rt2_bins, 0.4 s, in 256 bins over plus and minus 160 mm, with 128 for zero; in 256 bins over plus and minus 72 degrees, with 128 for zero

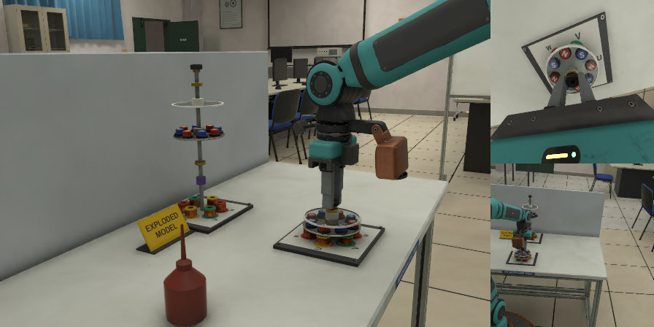R 464 -96 82, 0 0 -100, -7 -100 0, 23. Camera 152 695 358, 53 -82 -23, -84 -54 -2

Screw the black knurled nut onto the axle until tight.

0 128 128 128 128 128 128 167
